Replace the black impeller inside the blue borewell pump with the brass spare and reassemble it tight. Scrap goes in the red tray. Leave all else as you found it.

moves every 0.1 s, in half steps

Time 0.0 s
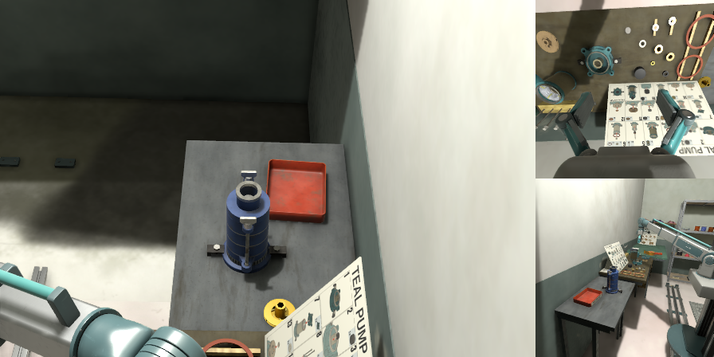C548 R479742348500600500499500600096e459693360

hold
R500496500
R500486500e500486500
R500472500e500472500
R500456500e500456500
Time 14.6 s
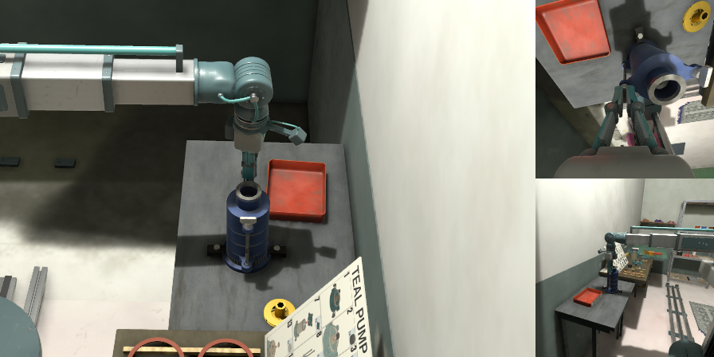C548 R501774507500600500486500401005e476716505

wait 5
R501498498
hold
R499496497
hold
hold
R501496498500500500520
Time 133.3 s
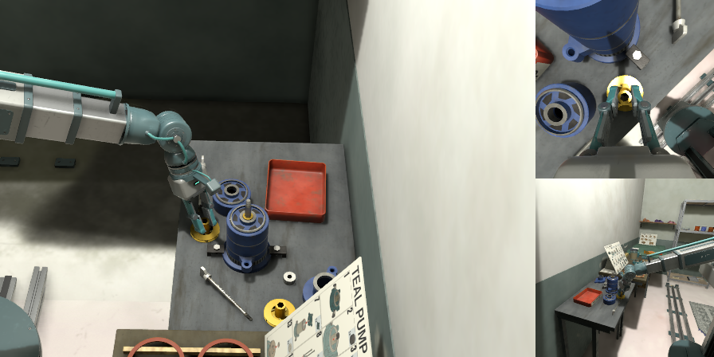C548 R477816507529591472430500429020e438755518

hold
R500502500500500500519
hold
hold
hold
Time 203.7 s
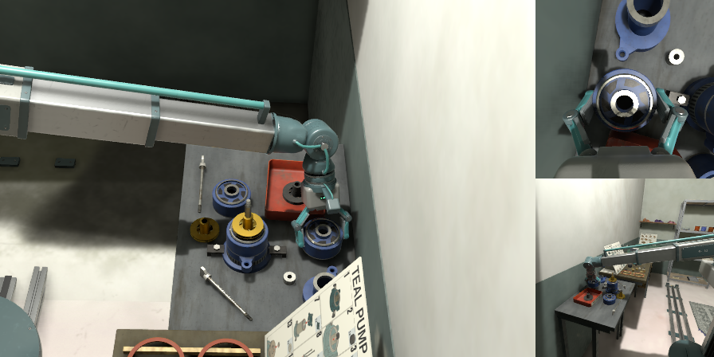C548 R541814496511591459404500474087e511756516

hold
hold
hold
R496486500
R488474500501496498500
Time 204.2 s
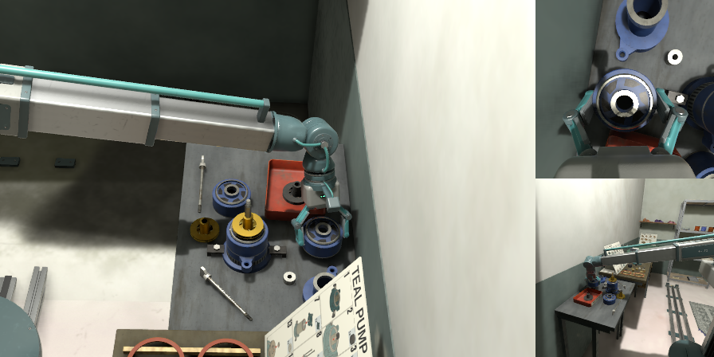C548 R541813496511591459404500474087e510756516

R478450498501492498500
R467430496502488501500
R456406495502484501500
R447392494502480501500
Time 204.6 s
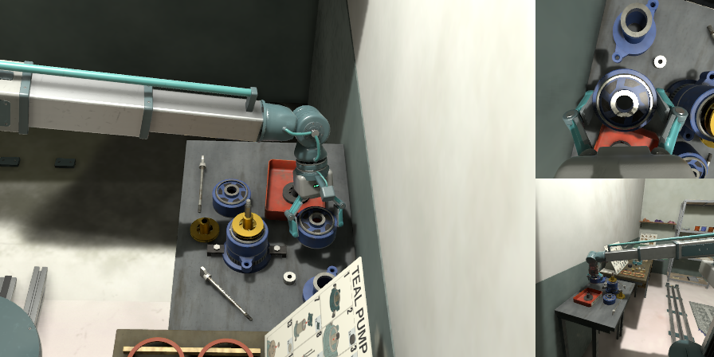C548 R536803495513591461405500467087e504746515

R440382493500478500500
R437382491500478500500
R430388491500474500500
R420400492500470500500
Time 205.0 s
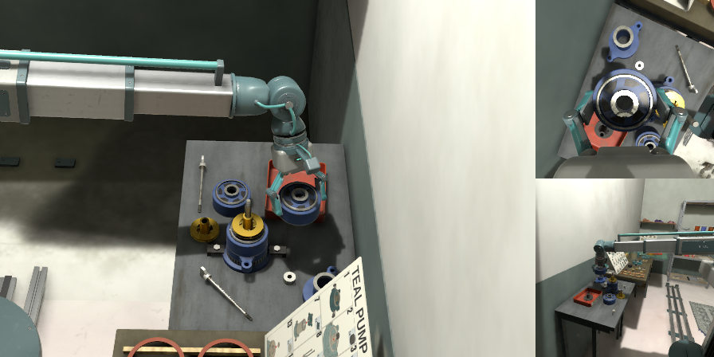C548 R525782494519591464411500454087e489728512

R409428490500466500500
R403456488498464499500
R412480489498466499500
R424494492498472499500
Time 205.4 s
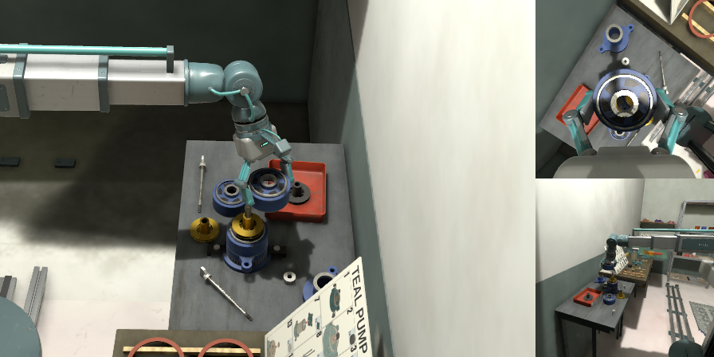C548 R509773492527591468423500436087e469719508

R447504494498480499500
R467508496
R485506498500494500500
hold
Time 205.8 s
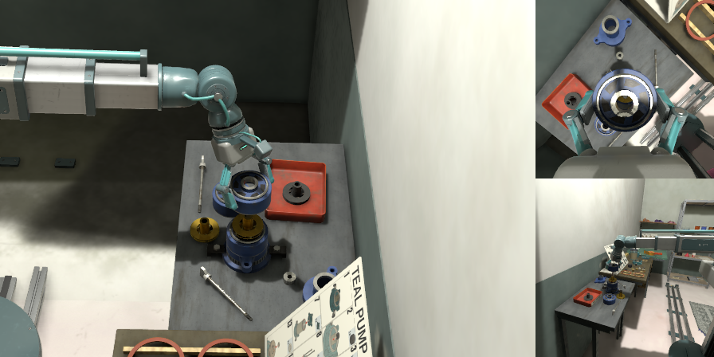C548 R501774491530591470429500429087e459721506

R499498502
hold
hold
hold
R498508499
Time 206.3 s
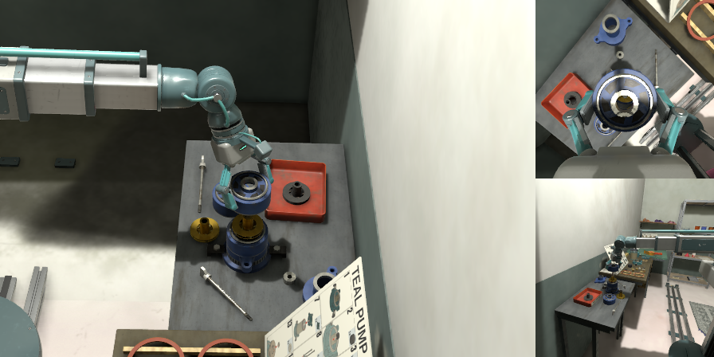C548 R501775492530591470430500429087e459721506

R498524499
R497552501
R499576502
R499586502
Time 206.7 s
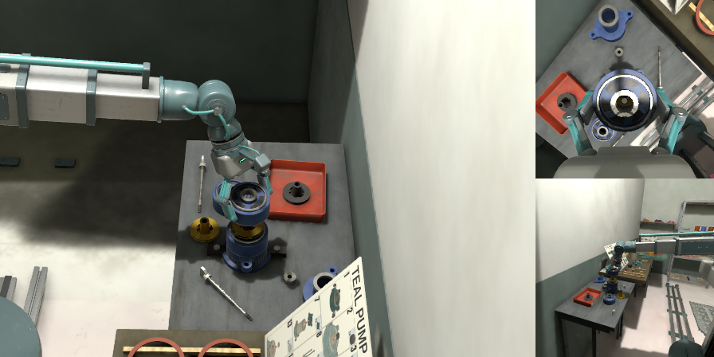C548 R501785492530591470430500429087e459728506

R499584502
R497566501
R497548501
R497532501
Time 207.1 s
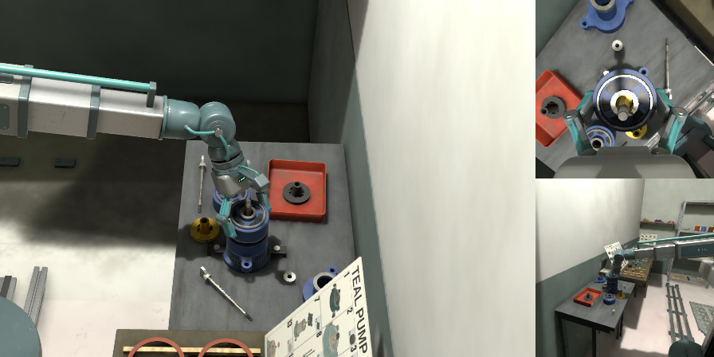C548 R501797492530591470430500429087e460739506

R500524500
R500514500
hold
hold
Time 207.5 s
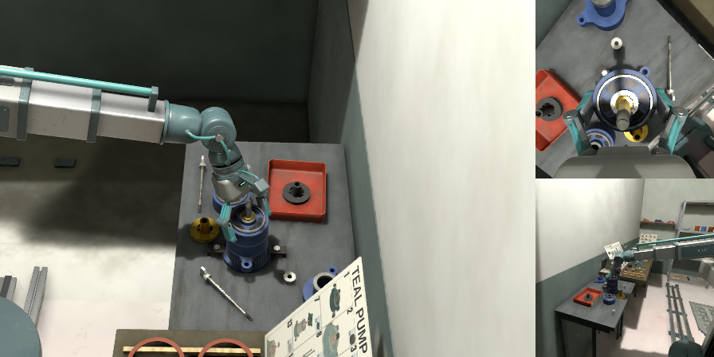C548 R501800492530591470430500429087e460742506

R500502500500500500510
hold
hold
hold
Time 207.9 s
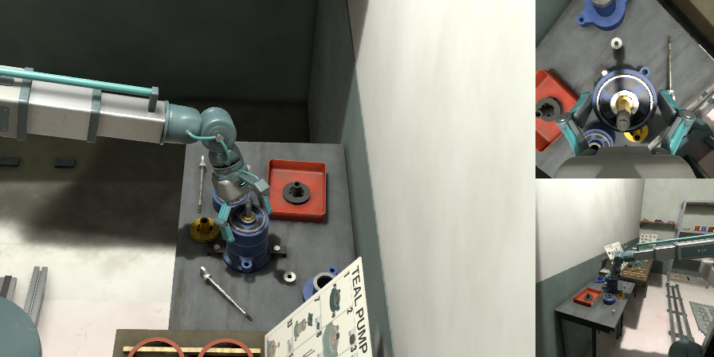C548 R501800492530591470430500429096e460743506

R500498500
R500490500
R500476500
R499458502
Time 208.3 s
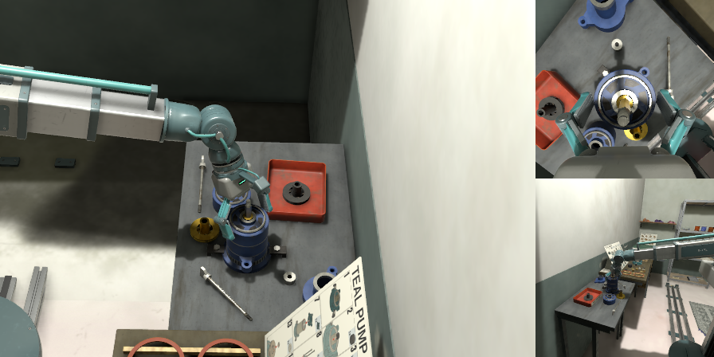C548 R501797492530591470430500429096e460741506

R497442505
R489432517
R478430531500502500460
R464446538502502501460
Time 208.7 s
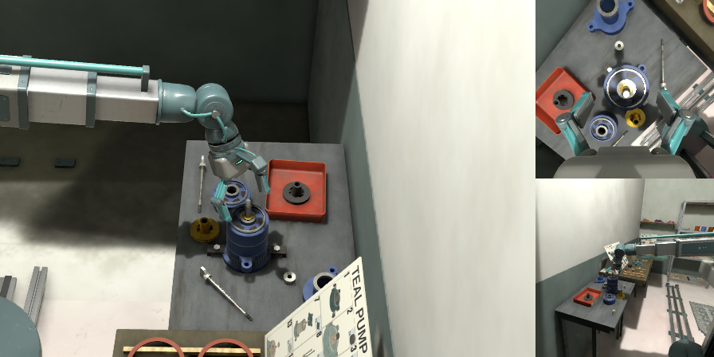C548 R499786495530591470429500429096e458732508

R451470540502502501460
R437506536
R425538533500500500460
R421568530502500501463
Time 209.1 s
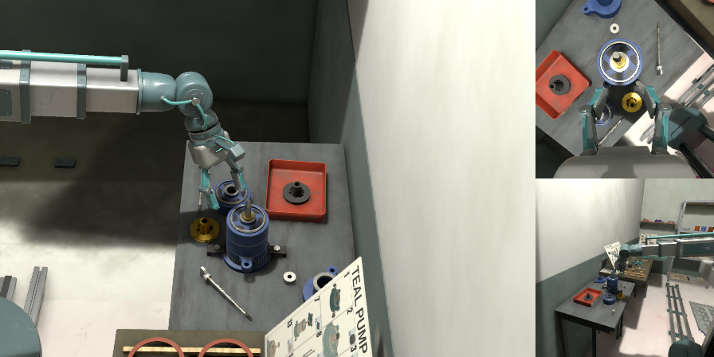C548 R489786501529591471429500430062e448730513

R428586530
R445592527
R459586524
R476564515
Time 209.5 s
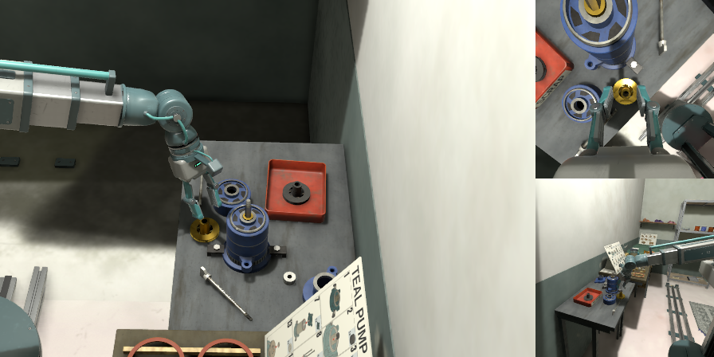C548 R478803506529591471429500430039e438743517

R487542509
R495522504
R499510502
hold
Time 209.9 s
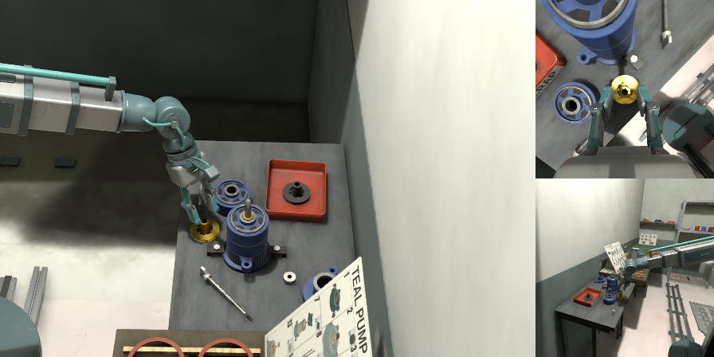C548 R477807507529591471429500430039e437747518

R500502500
hold
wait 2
R500508500
R500516500
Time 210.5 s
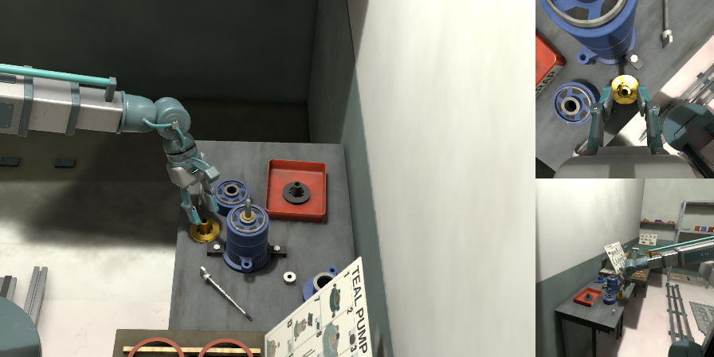C548 R477808507529591471429500430039e437748518

R500532500
R500542500500502500500
R500542500
R500532500
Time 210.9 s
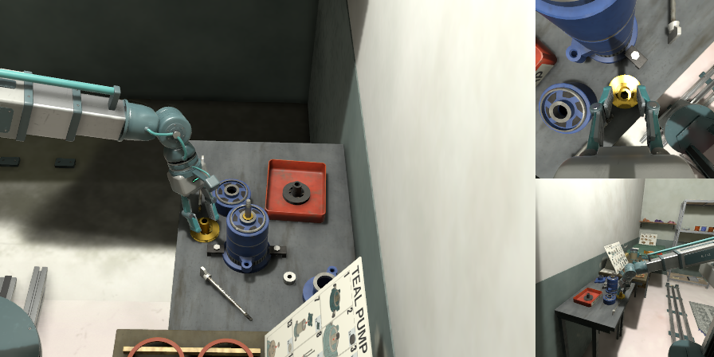C548 R477815507528591471428500430039e438753518

R500518500
hold
hold
R500500500500500500461
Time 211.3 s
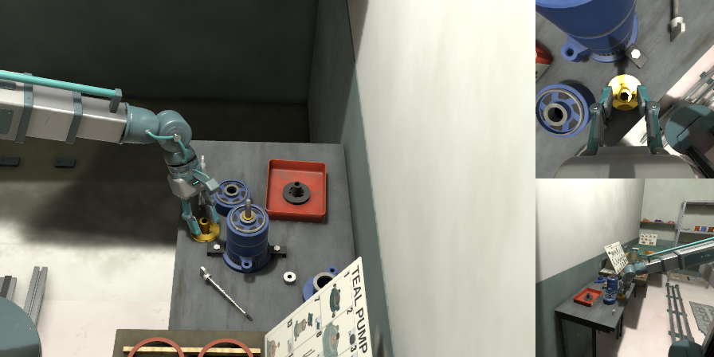C548 R477816507528591471428500430039e438755518

hold
hold
hold
hold
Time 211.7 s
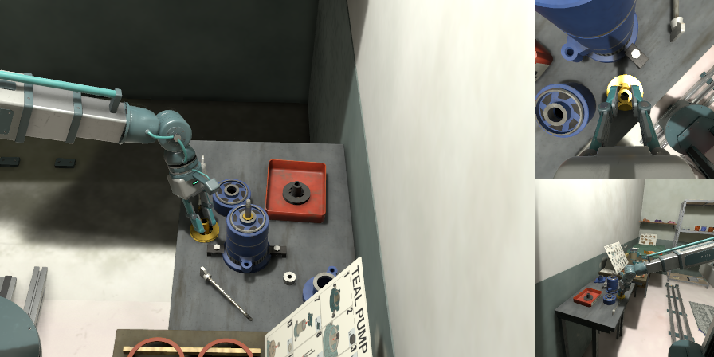C548 R477816507528591471428500430020e438755518

hold
R500498500
R500488500
R500476500
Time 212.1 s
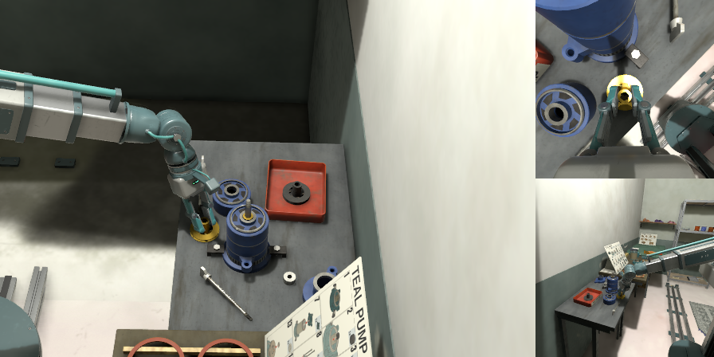C548 R477815507528591471428500430020e438755518

R498466499
R498466499
R498474499
hold
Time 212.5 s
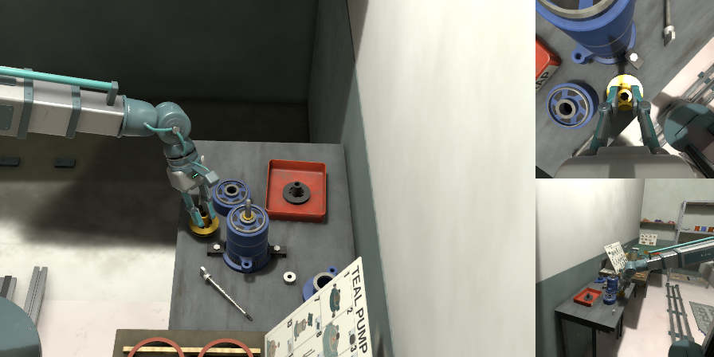C548 R477810507528591471428500430020e437750518

hold
hold
R502490501
R504476500
R507454497
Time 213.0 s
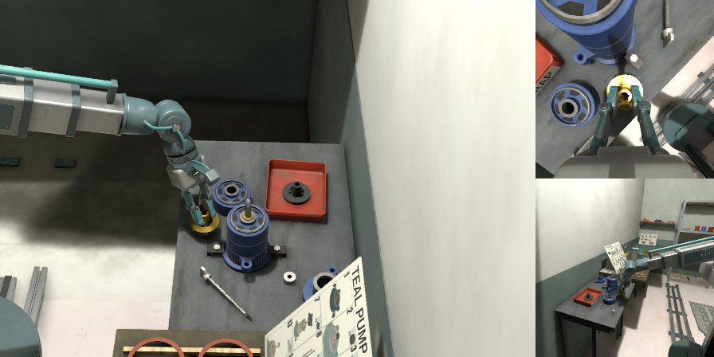C548 R477809507528591471428500430020e438749518

R512432493
R515410491
R519392489
R520384487
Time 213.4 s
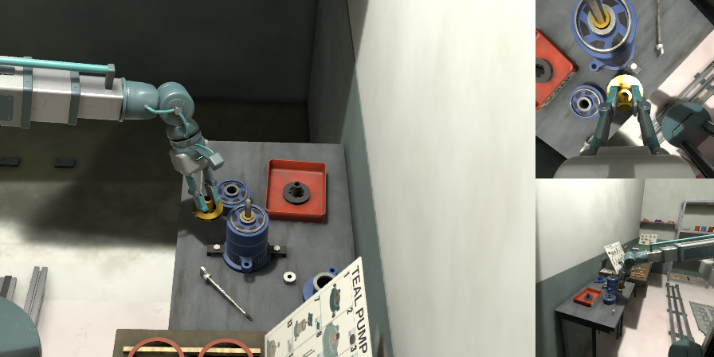C548 R479794505528592471428500430020e440737517

R523384486
R532390480
R542402475
R554428468498498499500
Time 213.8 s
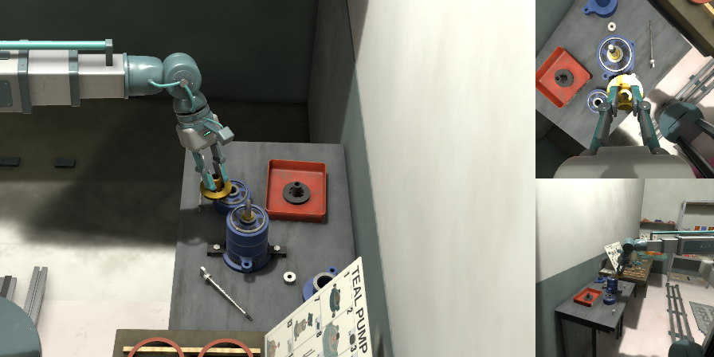C548 R485774502528592471428500430020e444720514

R561456463
R568482460
R568500460
R553510470500500500500
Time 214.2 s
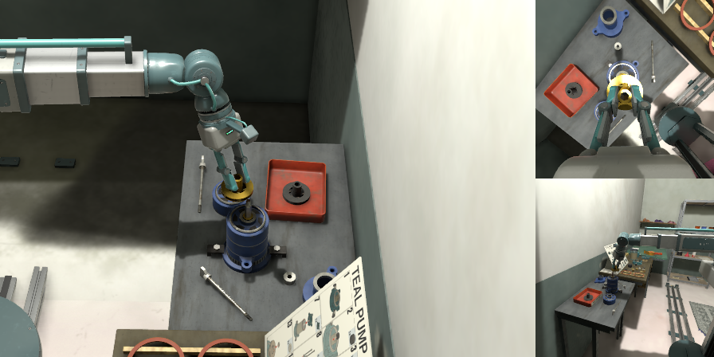C548 R494769496529591471429500430020e455716509

R533514481
R515510491
hold
hold
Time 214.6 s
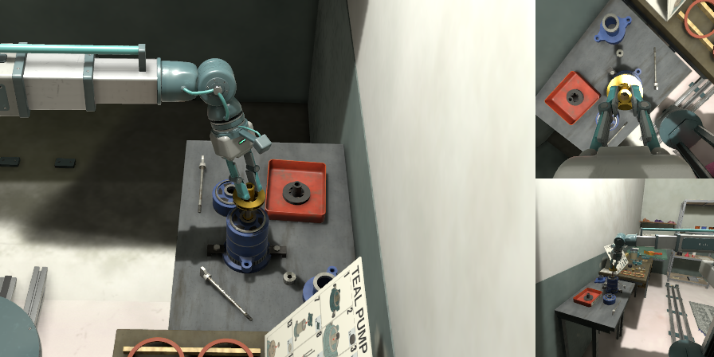C548 R500771493528591471429500430020e459718506

hold
R498506499
R498512499
R498522499
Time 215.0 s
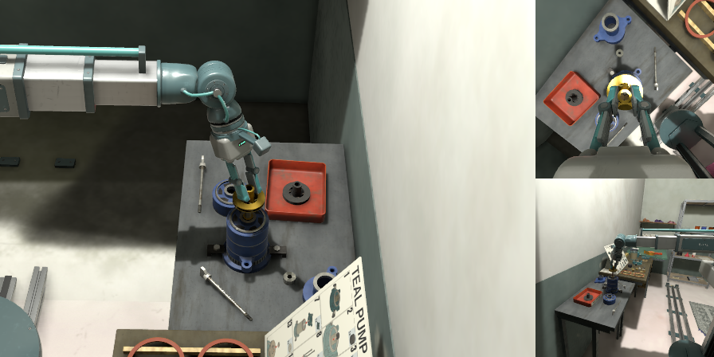C548 R500773492529591471429500430020e459719506

R499528502
R499528502
R500522500
hold
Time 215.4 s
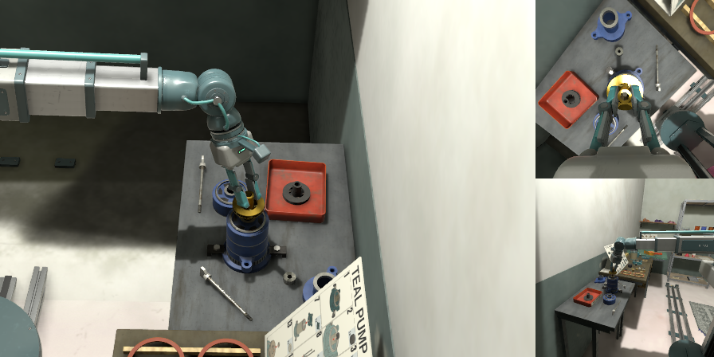C548 R500778493529591471429500430020e459723506

R498504499
hold
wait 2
R500506500
R500514500
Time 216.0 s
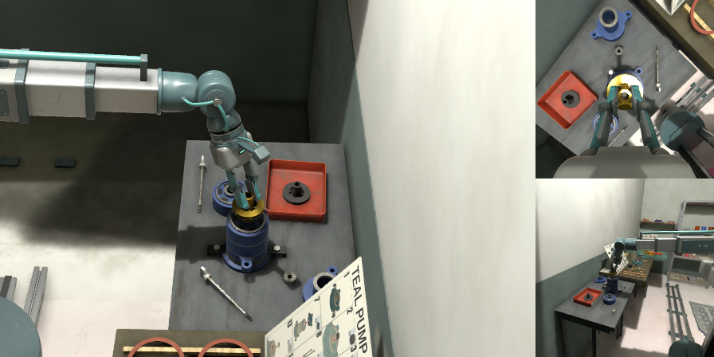C548 R500778492529591471429500430020e459724506

R500524500
R500530500
R500528500
R500522500
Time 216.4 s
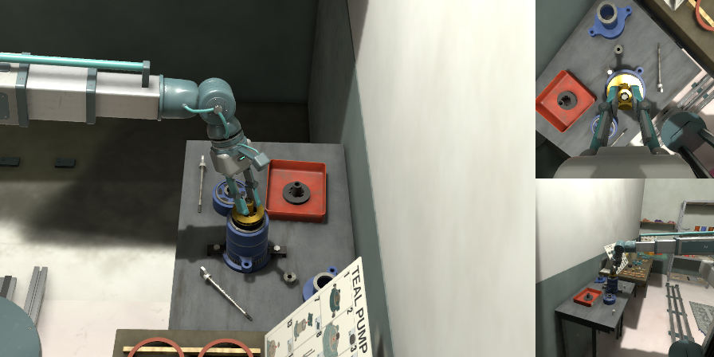C548 R500783492529591471429500430020e459728506

hold
hold
hold
R500502500500500500519
hold
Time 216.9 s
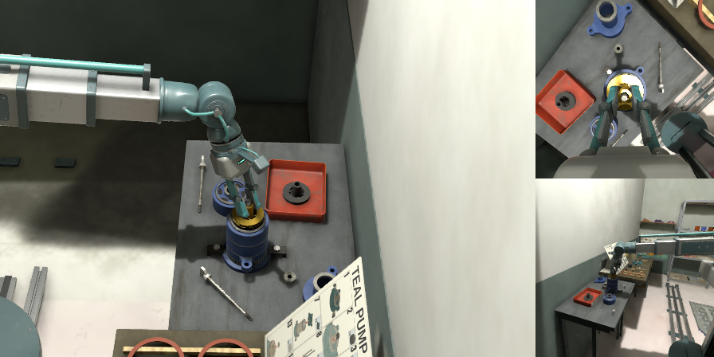C548 R500785492529591471429500430020e459729506

hold
hold
hold
hold
R500494500
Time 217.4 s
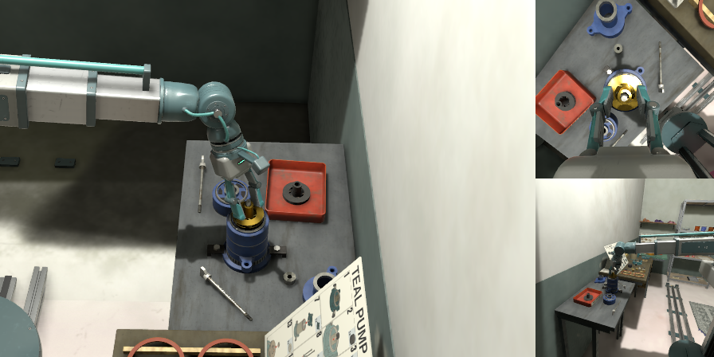C548 R500785492529591471429500430039e459729506

R500486500
R498476503
R494470506
R485476516
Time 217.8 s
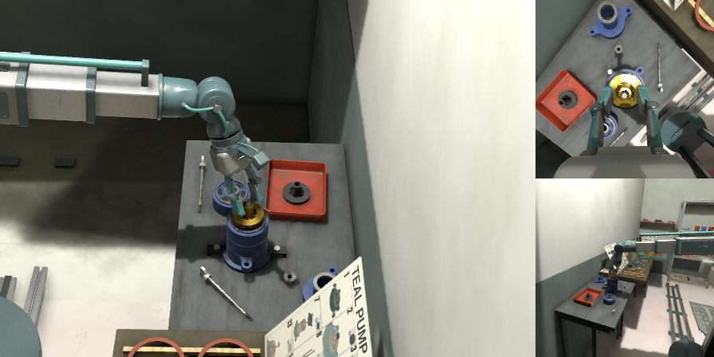C548 R500781493529591471429500430039e459726507

R472494529
R458516547500500500540
R449536565498500499540
R451550580498498499540
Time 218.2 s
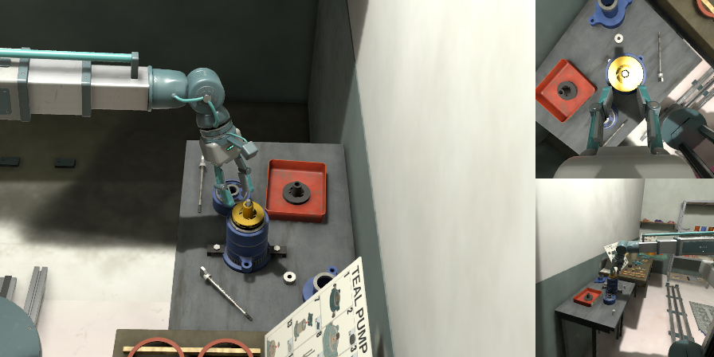C548 R494783500529591471429500430044e453727513

R460562588498498499540
R480570591500500500540
R498576589500500500528
R511576583
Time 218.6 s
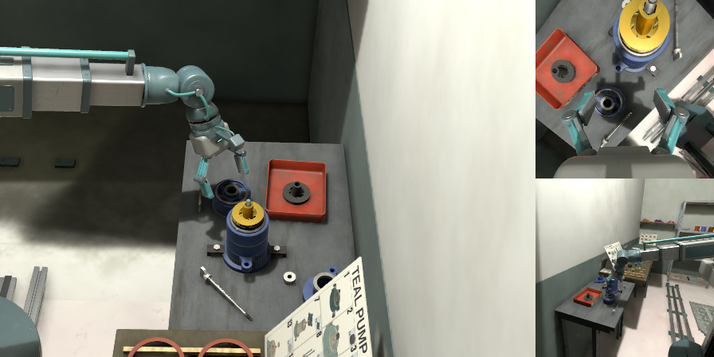C548 R489794516529591470429500429095e449738527

R516570572
R513558554
R508542531
R503526514
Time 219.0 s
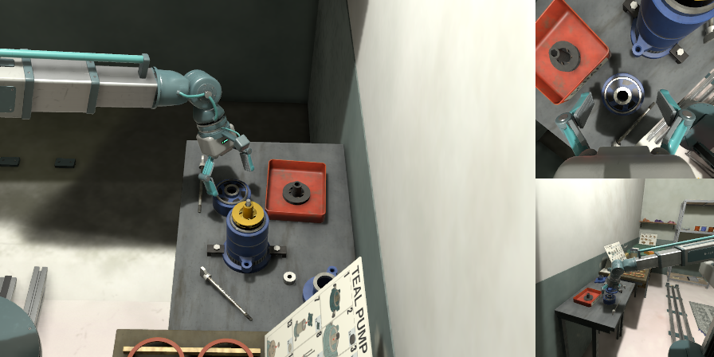C548 R491805527530591470429500429096e452747536

R501512506
hold
R500502500
hold
hold
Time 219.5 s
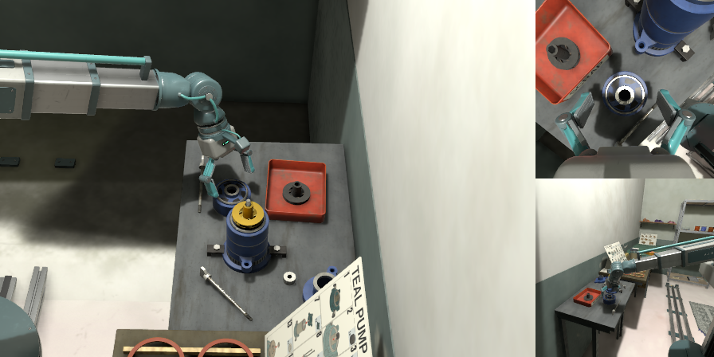C548 R491807527530591470429500429096e452749536

R500500500
hold
R500506500
R500516500
R500534500
R500554500
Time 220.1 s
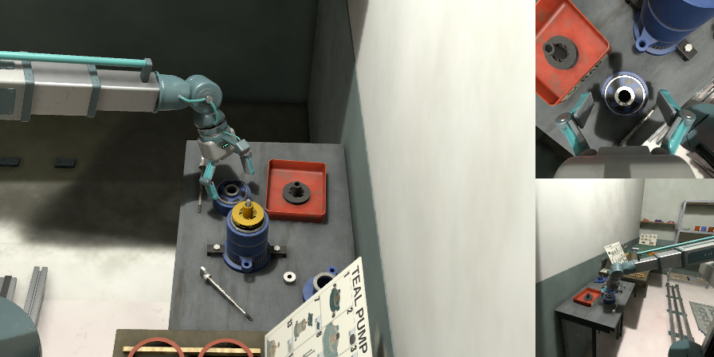C548 R491810527530591470429500429096e452751536

R500560500
R502552501
R500534500
R500516500
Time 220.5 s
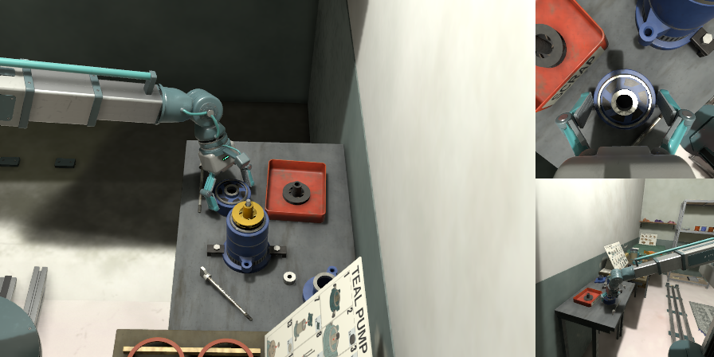C548 R492819527530591470429500429096e453759536

hold
R500502500
R500500500500500500460
R500500500500500500460
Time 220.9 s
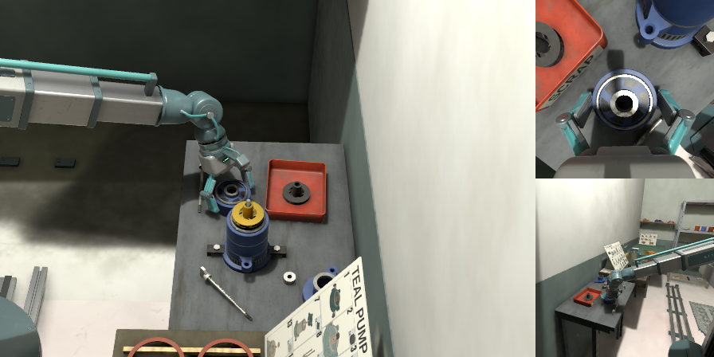C548 R492820527530591470429500429096e453759536

R500500500500500500460
R500500500500500500460
R500500500500500500460
R500500500500500500490
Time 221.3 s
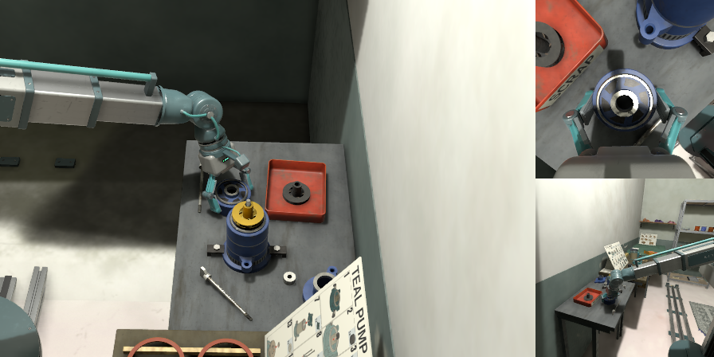C548 R492820527530591470429500429087e453759536

R500494500500500500490
R500482500500500500490
R500470500
R498462499
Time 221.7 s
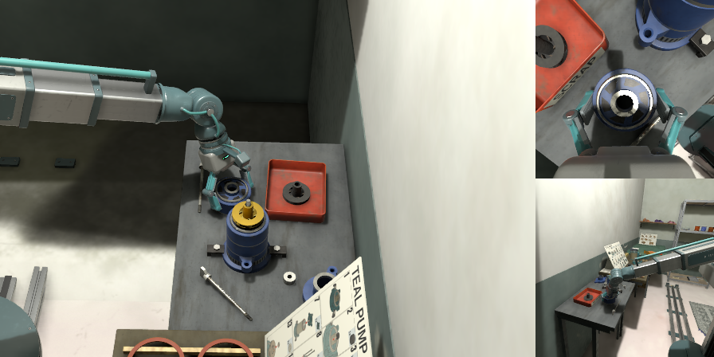C548 R492818527530591470429500429086e453758536

R498464499
R500476500
hold
hold
hold
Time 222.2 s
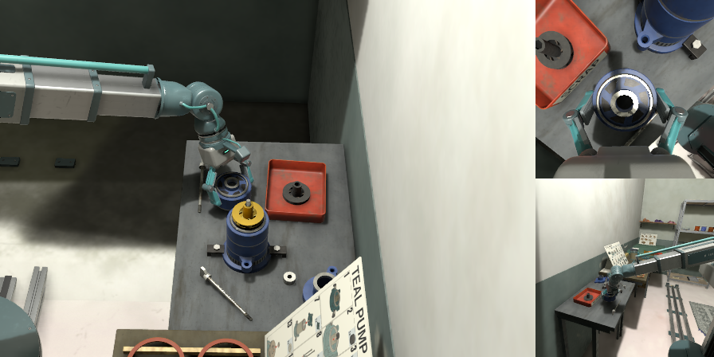C548 R492813527530591470429500429086e452754536

R499488497
R502474494
R505452484
R510430478
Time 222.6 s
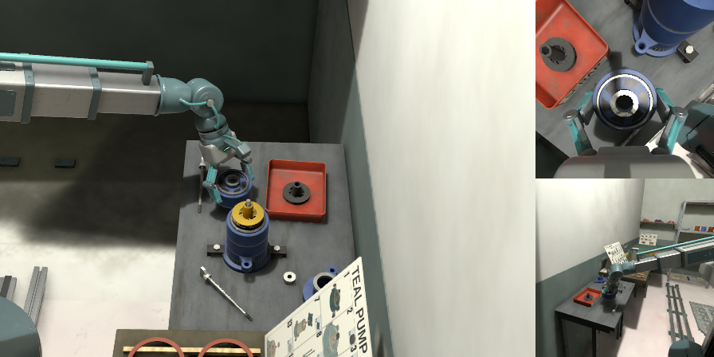C548 R492809525530591471429500429086e453751535

R512408470
R513394465
R516386460
R516386456
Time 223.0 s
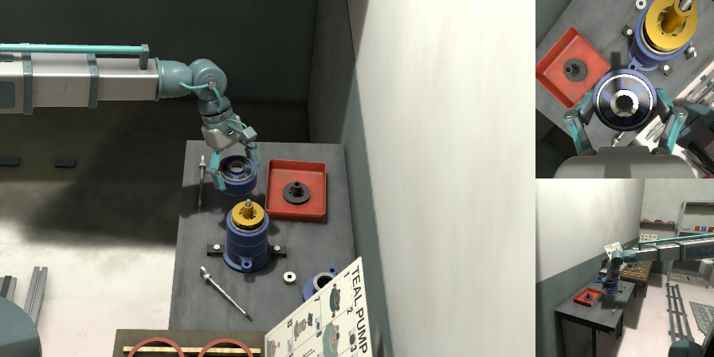C548 R495790519529591471429500429086e454736530

R517392447
R516400437
R519422422
R520446409
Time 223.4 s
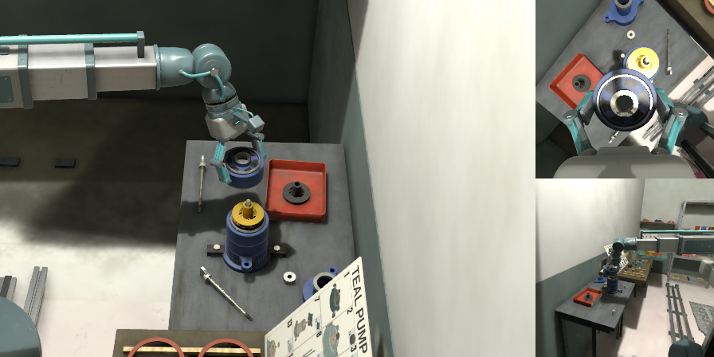C548 R498775509529591471429500429086e456721521

R520474406
R517492414
R511506438
R506512461498500499500
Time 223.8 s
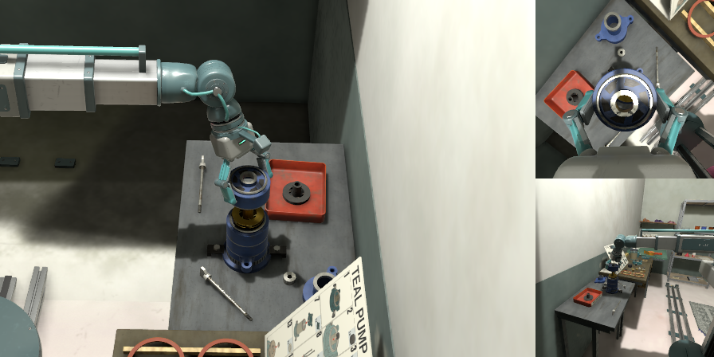C548 R501773493530591471429500429086e459719508

R502510482
hold
hold
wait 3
R499508502
